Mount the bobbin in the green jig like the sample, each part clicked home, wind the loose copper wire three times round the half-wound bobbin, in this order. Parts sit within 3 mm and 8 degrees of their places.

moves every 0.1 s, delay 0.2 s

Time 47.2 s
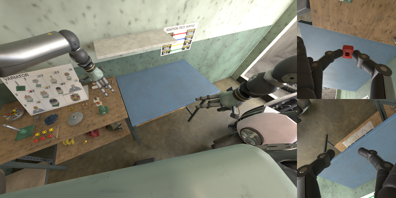C553 R591615323488597519403485518046t500468645i523603629m500531647r477603629e629503254 L426622371520598507447504585016t500519644i523413642m500486647r477422645e391537296 E490553

L500499499
hold
L499499499
hold
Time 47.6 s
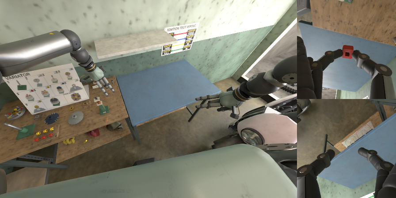C553 R591615323488597519403485518046t500468645i523603629m500531647r477603629e629503254 L427622372520598507448505585016t500519644i523413642m500486647r477422645e392537296 E490553

hold
L494499492500502500500
L487499485500503500500
L478499477500505499500
L474499471499507499500
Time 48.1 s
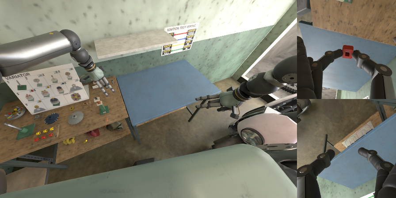C553 R590615323488597519403485518046t500468645i523603629m500531647r477603629e629503253 L426622371520598506449505586016t500519644i523413642m500486647r477422645e391537296 E490553

L472499468499507499500
L473500470499507499500e480491478
L479500476499506500500e487488483
L487499485500504500500e492495490
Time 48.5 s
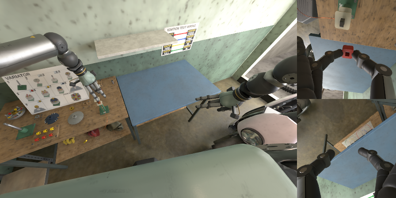C553 R591615323488597519403485518046t500468645i523603629m500531647r477603629e630503254 L416622360521598504456506590016t500519644i523413642m500486647r477422645e381536287 E490553

L494500492
L498500497
hold
hold
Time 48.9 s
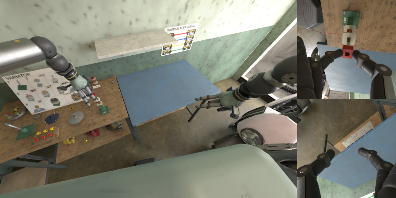C553 R591615323488597519403485518046t500468645i523603629m500531647r477603629e630503254 L410622353522597502462507592016t500519644i523413642m500486647r477422645e376534281 E490553

E502500
E519500
E548499
L500499499 E579498
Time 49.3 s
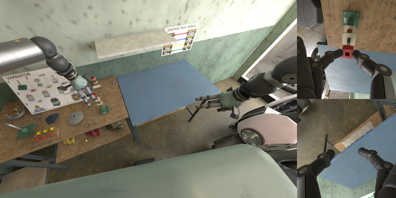C553 R591615322489597519403485519046t500468645i523603629m500531647r477603629e630503253 L410622353522598502463507593016t500519644i523413642m500486647r477422645e376534281 E490553

E599498
E602498
E585498
E553499
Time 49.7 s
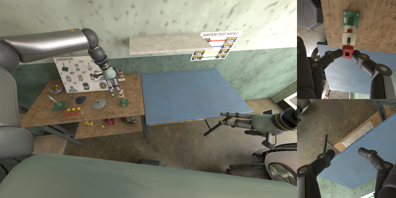C553 R615616288495597522414485549046t500468645i523603629m500531647r477603629e630503210 L454623375521598494495507600016t500519644i523413642m500486647r477422645e399534319 E509552

hold
hold
hold
hold
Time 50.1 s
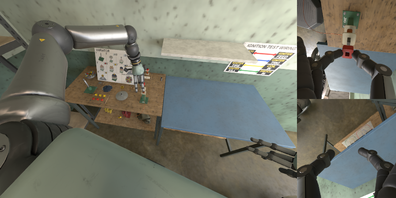C552 R625616259501597522428485568046t500468645i523603629m500531647r477603629e621503180 L489623382520598490518507598016t500519644i523413642m500486647r477422645e422534340 E523552

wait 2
L499506499
L499512499499501501500
L499513500
L500510500t500484494m500527486
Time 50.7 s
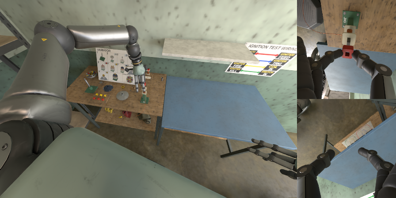C552 R625616258501597522428485568046t500468645i523603629m500531647r477603629e621503179 L490624382519598490519507598016t500519644i523413642m500486647r477422645e422535341 E523552

L500508499
L499507498
L499504499
hold
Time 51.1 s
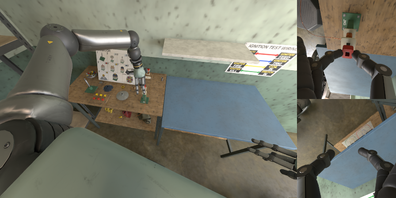C552 R625616258501597522428485568046t500468645i523603629m500531647r477603629e621503179 L490629382518598488519508598016t500520644i523413642m500486647r477422645e424537341 E523552

hold
L499499499
L499500499
L499504499501500499500
L499508499501499499500
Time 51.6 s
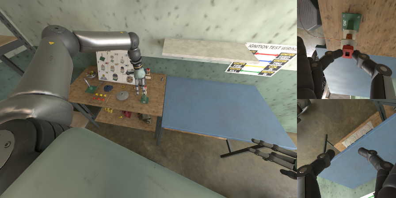C552 R625616258501597522428485568046t500468645i523603629m500531647r477603629e621503179 L490630382518598488519508598016t500520644i523413642m500486647r477422645e424538342 E523552

L499509498
L499509497
L498510497t500482493m500529484
L498513496t500478491m500534480
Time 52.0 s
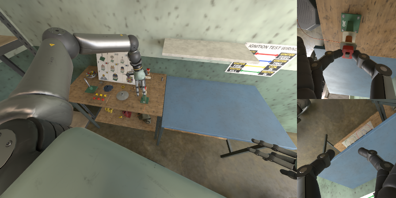C552 R626616258501597522428485568046t500468645i523603629m500531647r477603629e621503179 L490633382520598490518507598016t500520644i523413642m500486646r477422645e423539342 E523552

L497516496t500474488m500537477
L497519495t500471485m500541473
Lt500468483m500544469
Lt500465480m500547464
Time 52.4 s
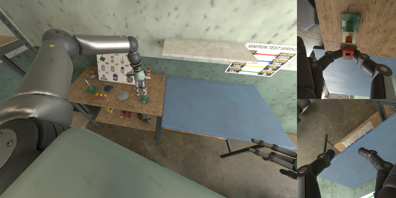C552 R626616259501597523428485568046t500468645i523603629m500531647r477603629e621504181 L490634383520597491518505598015t500520644i523413642m500487645r477422645e423540343 E523552

Lm500547465
hold
L496518495
L496520495
L496522494
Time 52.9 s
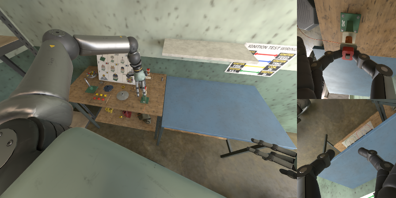C552 R626616259501597522428485568046t500468645i523603629m500531647r477603629e621504181 L490634383521597491518505598014t500519643i523413642m500487644r477422645e423541343 E523552

L495524494
L495526494
L495527494
hold
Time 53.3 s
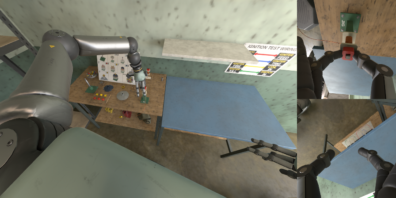C552 R626616259501597523428485568046t500468645i523603629m500531647r477603629e621504182 L491634383521597492518504598014t500520643i523413642m500488644r477422645e422541343 E523552

hold
L497511498t500481493i500499499m500527487
L498498501t500500501i500499500m500501501
L499496501t500501500
L499497500i500499499m500501499
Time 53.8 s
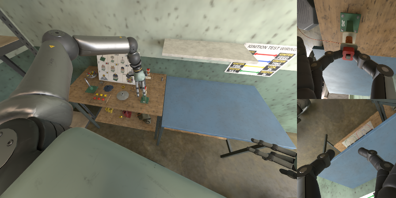C552 R626616259501597523428485568046t500468645i523603629m500531647r477603629e621504181 L490634383520598491518505598015t500520643i523414642m500488644r477422645e423541343 E523552

L499494500m500502499
L500490501
L501489501m500503498
L501491501m500504498
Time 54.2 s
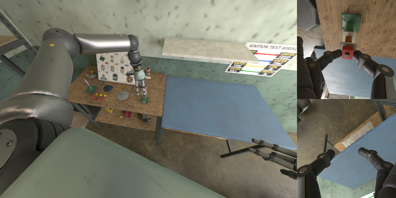C552 R626615258501597522428485568046t500468645i523603629m500531647r477603629e621503179 L490632382519598489519507598020t500522643i523414642m500484645r477422645e423539342 E523552

L500496500t500501500i500495497m500498500r500491495
Lt500501501i500489492m500494502r500483491
Li500489492m500493502r500483491
Lt500501502i500491493m500494502r500487492
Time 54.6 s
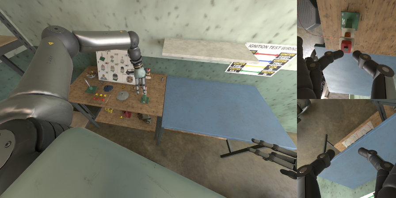C552 R625616258501597522428485568046t500468645i523603629m500531647r477603629e621503179 L491629383519598489519507598017t500521643i523413641m500487644r477421644e424538341 E523552

Lt500501501i500493494r500491493
Li500495496
L499500500r500496496
Li500498498r500497497
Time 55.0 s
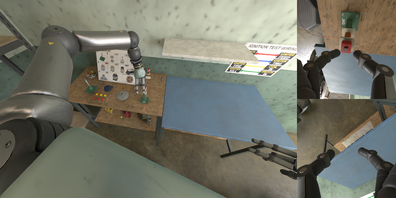C552 R625616258501597522428485568046t500468645i523603629m500531647r477603629e621503179 L491629383519598489519507598026t500523645i523401632m500480646r477402634e424538342 E523552

L499500499
Lr500496496
Li500497497
L499500499
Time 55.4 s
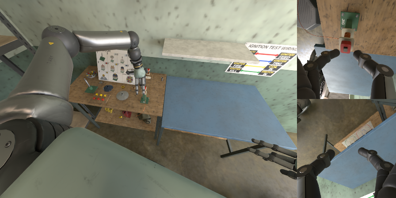C552 R625616258501597522428485568046t500468645i523603629m500531647r477603629e621503179 L491629383519598489519507598026t500523645i523399631m500479646r477401632e424538342 E523552

Lt500497500i500497497m500503500r500497497
L498501498501500499500t500496500m500504500
L498502498502500498500t500496500m500504500
L499503497502500498500t500498500m500501500
L499504497502500499500t500492497i500498498m500513495r500497497
